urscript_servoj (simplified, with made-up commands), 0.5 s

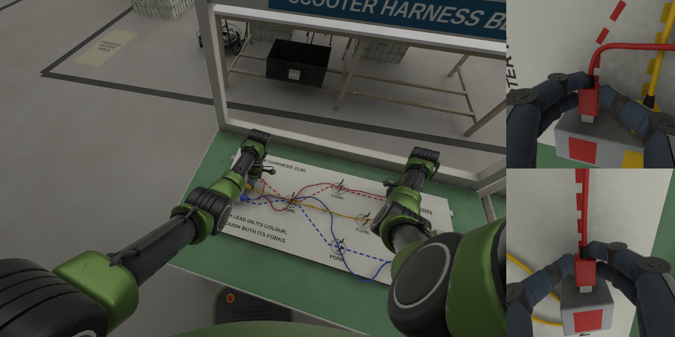R joints 43 33 52 -17 -111 -30, 468 -614 56, 14 -8 -99, 96 -24 15, 12, tips 0 -22 144, 12 5 145, -12 9 146. L joints -27 38 44 2 -108 5, 596 -45 58, 21 -8 -97, -90 38 -23, 11, tips 0 14 144, 12 -11 146, -12 -17 146. Torso joints 816. Base. Camera 105 -7 901, 54 -3 -84, -5 -100 0
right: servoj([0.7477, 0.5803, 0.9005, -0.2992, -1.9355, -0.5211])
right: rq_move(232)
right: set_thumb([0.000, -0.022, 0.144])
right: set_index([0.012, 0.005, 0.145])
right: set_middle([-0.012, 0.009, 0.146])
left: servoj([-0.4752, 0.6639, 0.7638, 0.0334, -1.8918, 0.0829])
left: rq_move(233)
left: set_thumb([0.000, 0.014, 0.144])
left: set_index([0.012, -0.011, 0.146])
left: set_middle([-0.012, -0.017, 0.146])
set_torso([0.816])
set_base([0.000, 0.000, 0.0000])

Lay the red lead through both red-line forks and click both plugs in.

right: servoj([0.7582, 0.5883, 0.8882, -0.3042, -1.9279, -0.5296])
right: rq_move(255)
right: set_thumb([0.000, -0.002, 0.136])
right: set_index([0.012, -0.007, 0.139])
right: set_middle([-0.012, -0.007, 0.139])
left: servoj([-0.4639, 0.6595, 0.7714, 0.0271, -1.8949, 0.0735])
left: rq_move(255)
left: set_thumb([0.000, -0.005, 0.135])
left: set_index([0.012, 0.005, 0.139])
left: set_middle([-0.012, 0.000, 0.139])
set_base([0.000, 0.000, 0.0003])
